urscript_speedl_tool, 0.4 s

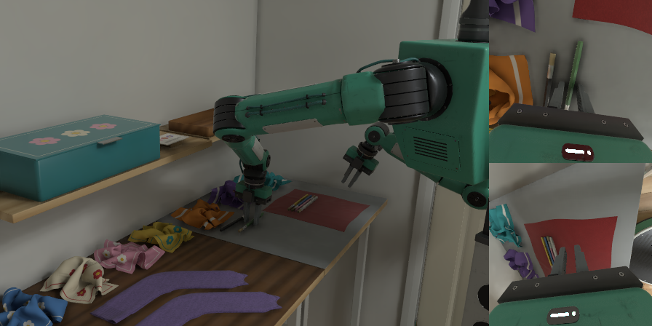R 386 600 1744, -36 91 21, 79 42 -45, 17. L 41 675 1559, -4 100 2, 88 5 -47, 26. Base. Camera 689, 1 30 96, 100 -3 0

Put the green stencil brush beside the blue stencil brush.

speedl(in_tool([0.000, 0.000, 0.000, 0.00, 0.00, 0.00]), a=5) # right
rq_move(216) # right
speedl(in_tool([-0.001, 0.000, 0.001, 0.01, 0.01, 0.00]), a=5) # left
rq_move(255) # left
set_base([0.000, 0.000, 0.000])
